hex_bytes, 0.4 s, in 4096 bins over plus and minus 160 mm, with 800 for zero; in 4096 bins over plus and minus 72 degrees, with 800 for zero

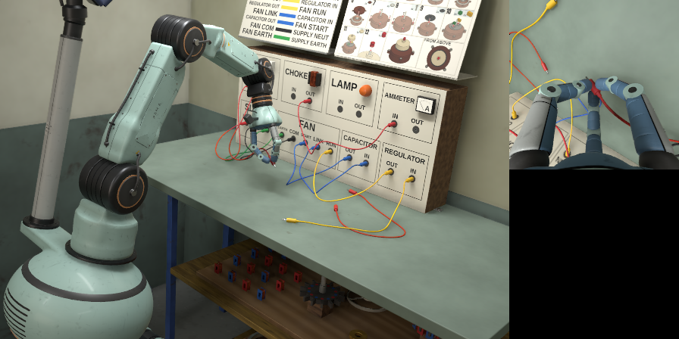R 83 526 1579, 22 91 -35, -44 41 80, 8, tips 0 -12 144, 11 5 145, -10 5 145. Base. Camera 630, 2 34 94, 100 -7 0

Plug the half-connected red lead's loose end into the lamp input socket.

5856E35F59D36954ACFFF8008008007F37FF7F381180C7F3800800800
